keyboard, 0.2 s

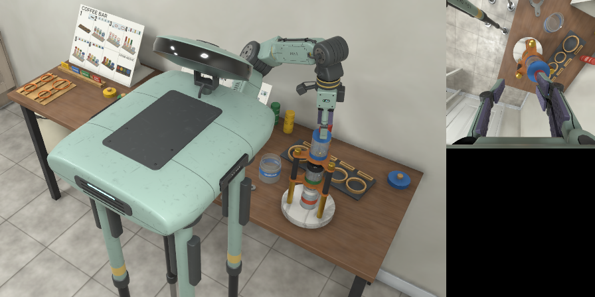R 313 836 1052, 9 100 -2, 23 0 97, 60. Base. Camera 1253, 1 66 75, 100 -2 0

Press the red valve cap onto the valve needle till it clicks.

> a8 f8 s36
